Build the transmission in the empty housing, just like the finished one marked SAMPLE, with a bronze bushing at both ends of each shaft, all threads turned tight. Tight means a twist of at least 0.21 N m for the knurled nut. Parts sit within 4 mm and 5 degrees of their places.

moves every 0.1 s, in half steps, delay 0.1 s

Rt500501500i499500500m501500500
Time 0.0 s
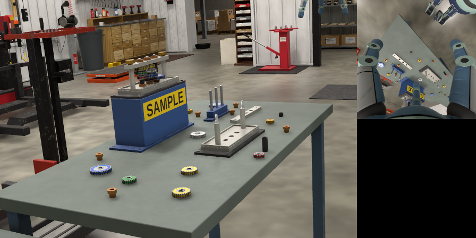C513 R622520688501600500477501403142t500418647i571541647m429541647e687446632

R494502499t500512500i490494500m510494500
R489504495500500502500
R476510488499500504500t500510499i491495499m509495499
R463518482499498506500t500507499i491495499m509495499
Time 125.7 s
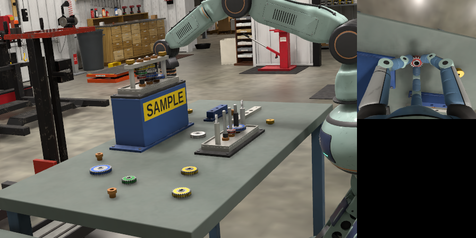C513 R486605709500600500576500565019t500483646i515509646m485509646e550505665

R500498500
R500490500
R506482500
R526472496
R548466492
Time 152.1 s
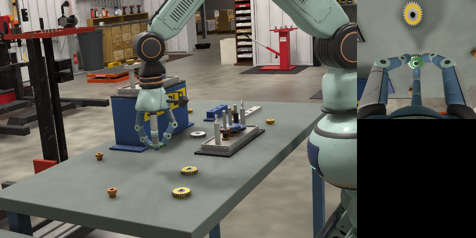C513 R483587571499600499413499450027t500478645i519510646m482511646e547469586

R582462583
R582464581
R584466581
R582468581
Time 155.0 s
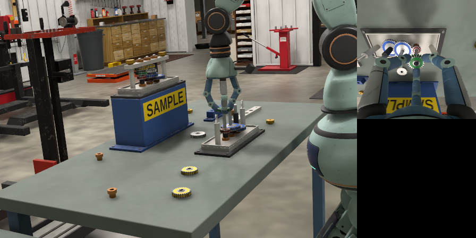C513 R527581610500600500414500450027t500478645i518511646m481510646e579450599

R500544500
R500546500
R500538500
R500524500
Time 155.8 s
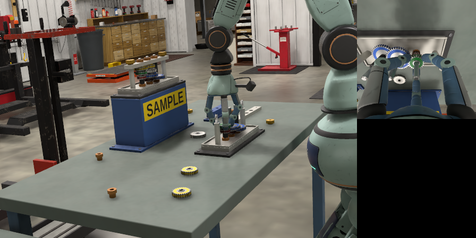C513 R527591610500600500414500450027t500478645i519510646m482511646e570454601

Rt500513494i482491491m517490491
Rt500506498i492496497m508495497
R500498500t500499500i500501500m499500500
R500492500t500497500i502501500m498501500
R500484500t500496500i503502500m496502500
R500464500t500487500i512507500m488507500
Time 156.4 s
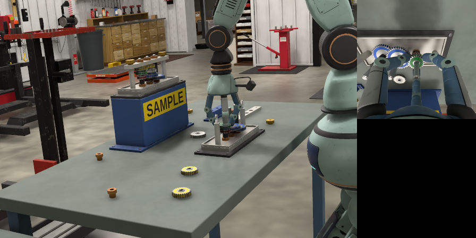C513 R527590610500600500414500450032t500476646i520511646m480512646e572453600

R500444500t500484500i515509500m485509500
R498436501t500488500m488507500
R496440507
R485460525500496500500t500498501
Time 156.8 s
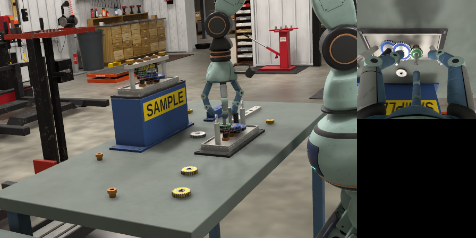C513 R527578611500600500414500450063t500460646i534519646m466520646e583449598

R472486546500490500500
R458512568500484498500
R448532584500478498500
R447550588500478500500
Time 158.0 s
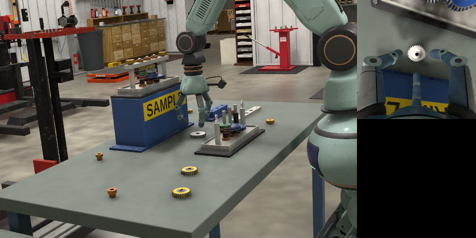C513 R508595643500600500429500429066t500459647i536520646m465520646e555465616

hold
hold
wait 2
R500522498t500505499i496498500m504498500
R500542498
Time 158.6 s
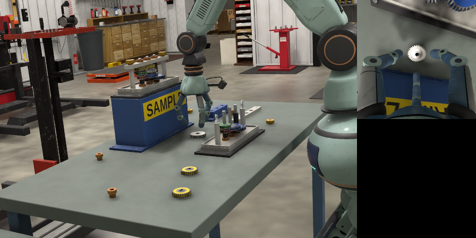C513 R508595643500600500429500429066t500459647i536520646m465520646e554466616

R500542498t500505500i496498500m504498500
R500532498t500504500i496498500m504498500
R500522498t500504500i496498500m504498500
R500514500t500504500i496498500m504498500
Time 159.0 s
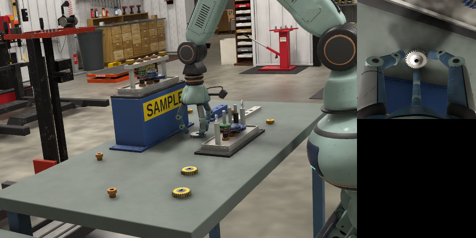C513 R508604642500600500429500429054t500466646i531518646m470518646e550470618

Rt500504500i496498500m504498500
R500502500t500504500i496498500m504498500
Rt500504500i496498500m504498500
Rt500499500i496498500m499500500
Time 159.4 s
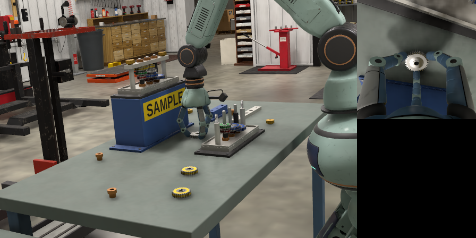C513 R508605642500600500429500429046t500470646i527516646m473516646e550470618

Rt500503499i496498499m504497499
Rt500509497i489493496m512493496
Rt500516495i482489492m520489492
Rt500517494i481488491m521488491
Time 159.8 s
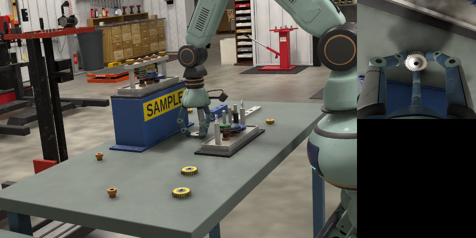C513 R508605642500600500429500429043t500471646i525515646m474515646e550470618

Rt500516494
R500498500i481489491
R500492500
R502480499500502500500
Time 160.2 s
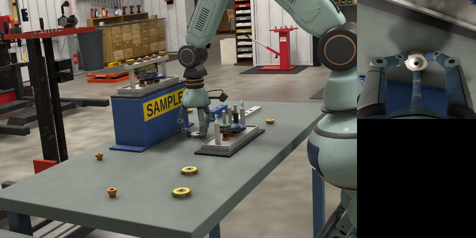C513 R508604642500600500429500429042t500471646i525515646m475515646e550470618

R511462490
R522448479500504500500
R536432464500506500500
R547424454500508500500
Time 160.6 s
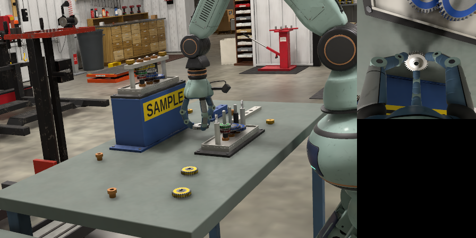C513 R512594637499600500427500431042t500471646i525515646m475515646e559462613

R552422449500512498500
R552424449499512498500
R546434456498510500500
R536448466498506500500
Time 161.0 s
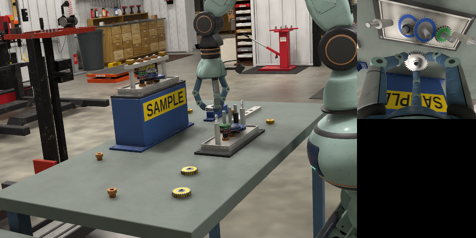C513 R523578627499600501422500438042t500471646i525515646m475515646e577451603

R522464477499504498500
R514478485
hold
hold
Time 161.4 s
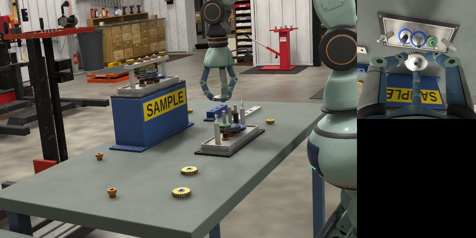C513 R527573623500600500421500439042t500471646i525515646m475515646e584449600

R500498500
R500498500
hold
hold
hold
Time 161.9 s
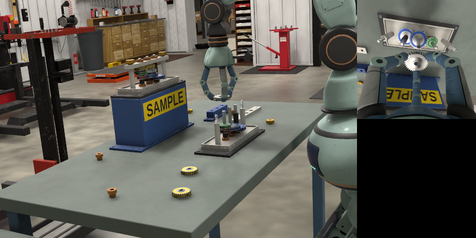C513 R527573623500600500421500439042t500471646i525515646m475515646e584449600

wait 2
R505500495
R513502491
R520506487
R525510484
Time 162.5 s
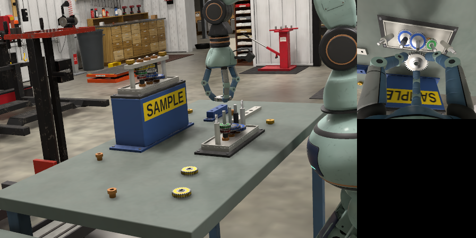C513 R529573622500600500421500439042t500471646i525515646m475515646e585449599

R519512488
R510514492i482488492m520489491
R503514497
R500514500
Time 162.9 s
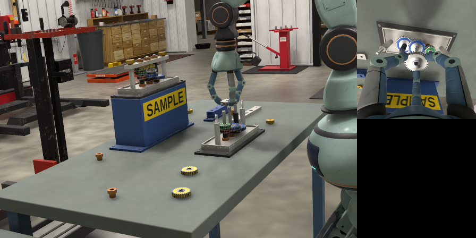C513 R532576620500600500421500439042t500471646i525514646m475515646e585449599

R500514500
R500512500
R500506500
hold
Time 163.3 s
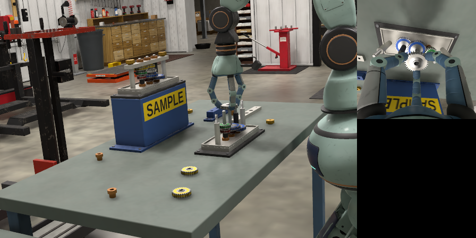C513 R532579620500600500421500439042t500471646i525514646m475515646e583449600

hold
R500506498
R500514498
R500526498
R500536498
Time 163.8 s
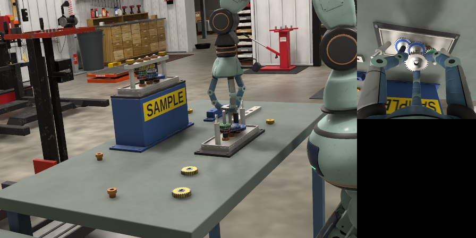C513 R532581620500600500421500439042t500471646i525514646m475515646e580450601

R500540498
R500538500
R500528500
R500518500
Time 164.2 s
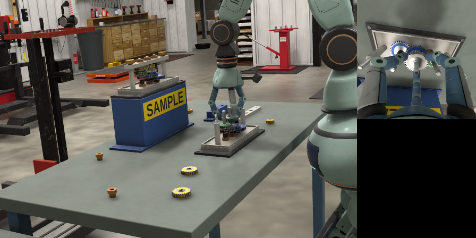C513 R532590619500600500421500439042t500471646i525514646m475515646e573453603

hold
hold
hold
Rt500512495i486492494m515491493
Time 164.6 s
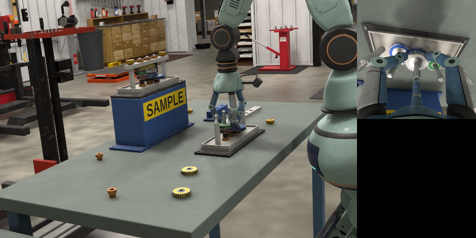C513 R532591619500600500421500439042t500471646i525514646m475515646e572453603

R500498500t500504499i495497499m505497499
R500490500t500499500i501500500m499501500
R500480500t500497500i503501500m497502500
R500460500t500495500i504502500m496502500
R500440500t500493500i506504500m494503500
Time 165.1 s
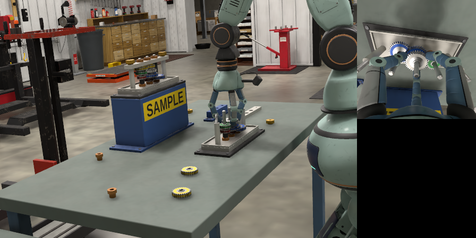C513 R532588619500600500421500439047t500469646i527515646m473516646e577452602

R500434498
R498436491i503502500
R489452472
R478472449500502500500
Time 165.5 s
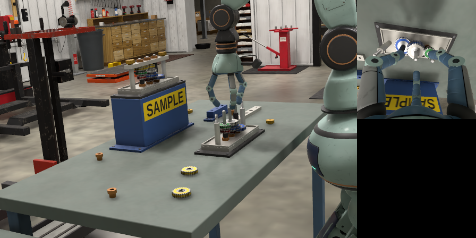C513 R532574618500600500421500439059t500463646i532518646m468519647e588448598

R468488422
R463496402498504500500
R458504390498506500500
R455512385498506500500
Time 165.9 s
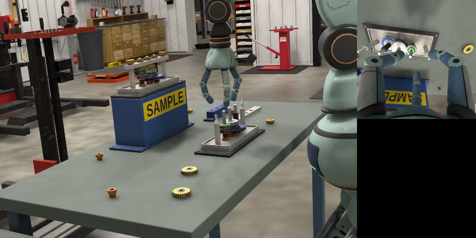C513 R525572600500600501419500441059t500462646i532519647m468519647e585449596

R454516383498506500500
R454518383498506500500
R456522383498506501500
R456526383498506501500
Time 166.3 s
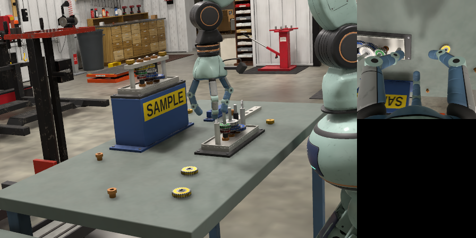C513 R514575575501600502417501445059t500462646i532519646m468519647e572453589

R456528383496506501500
R455530385496506501500
R457534386498506501500
R456538388498506501500
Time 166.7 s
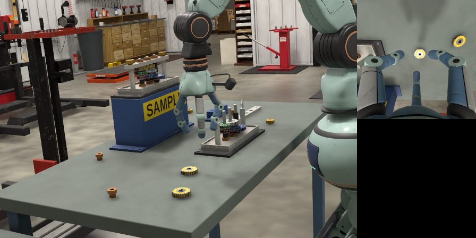C513 R505581550500600501414501449059t500462646i532519646m468519647e560461577

R457540394
R463542404498504500500
R470542422
R478540443498502501500
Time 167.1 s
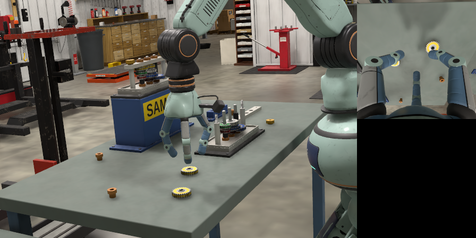C513 R496589529501600501412501452059t500462646i532519647m468519647e549473565

R486530465
R492522483
R498512493
hold
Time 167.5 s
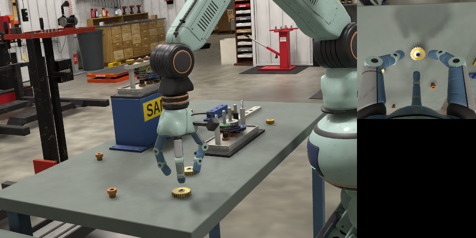C513 R493595522500600500412500452059t500462646i532519647m468519647e547477561

R500500500
hold
hold
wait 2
R498522501t500505500i496498500m504497500
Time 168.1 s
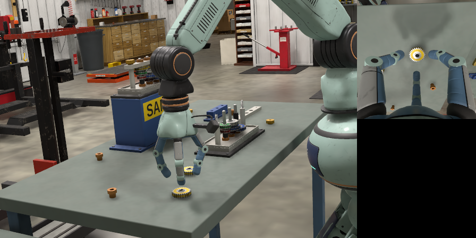C513 R493595522500600500412500452059t500462646i532519647m468519647e547477561

R496542501
R494544499t500505500i496498500m504497500
R496532499t500505500i496498500m505498500
R500522502t500505500i496498500m505498500
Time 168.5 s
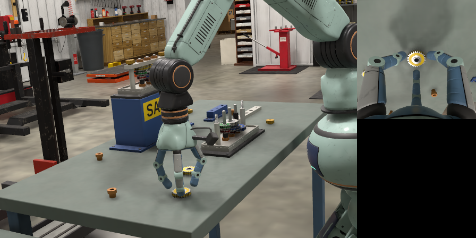C513 R492603522500600500412500452048t500469646i528516646m472516647e543482559

R500512502t500505500i496498500m505498500
R500506500t500505500i496498500m504497500
Rt500504500i496498500m504497500
Rt500499500i499499500m504497500
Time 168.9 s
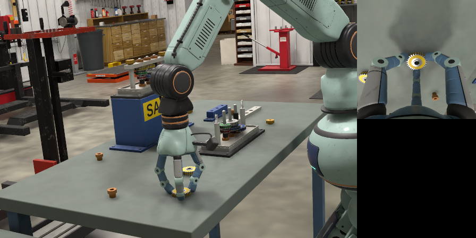C513 R492605522500600500412500452038t500474647i524514647m477513647e543483559

Rt500503499i497498499m503498499
Rt500509496i489493495m511494495
Rt500516494i482489491m518490491
Rt500517493i480488490m520489490
R500498500
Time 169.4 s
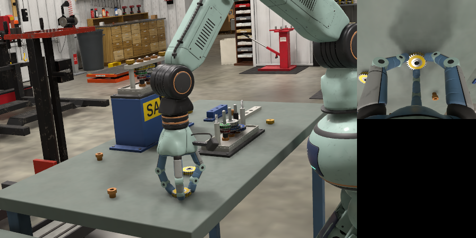C513 R492605522500600500412500452035t500475646i523513646m478512646e543483559

R500492500
R501482504
R506468518
R513458538
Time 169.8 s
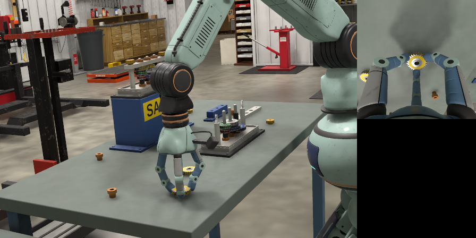C513 R493602522500600500412500452035t500475646i522514646m478512646e544480561

R520456565
R528458586
R534456600
R537456606
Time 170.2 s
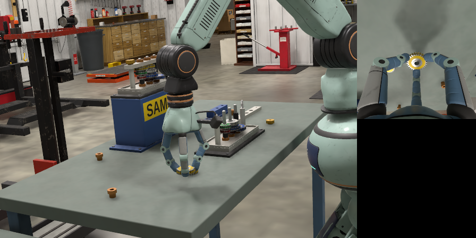C513 R498593538500600499412499452035t500476646i522514646m478512646e552468572

R536458608
R536460610
R537462613
R537462615
